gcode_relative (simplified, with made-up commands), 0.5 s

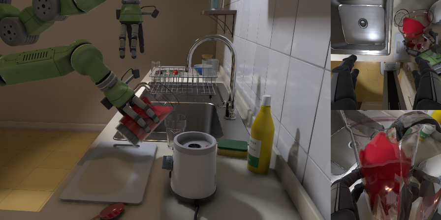R 681 -37 126, 55 26 -79, 56 -82 12, 89, tips 18 -52 147, 18 53 148, -18 52 148, -18 -50 148. L 626 112 314, 0 0 -100, 0 -100 0, 126, tips 18 74 147, 18 -74 147, -18 -74 147, -18 74 147. Camera 816 -786 419, -8 94 -33, 100 9 0

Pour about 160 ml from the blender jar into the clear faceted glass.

T1 G91 G1 X-0.1 Y-0.5 Z6.1 A-1.8 B2.4 C-0.1 S74.6
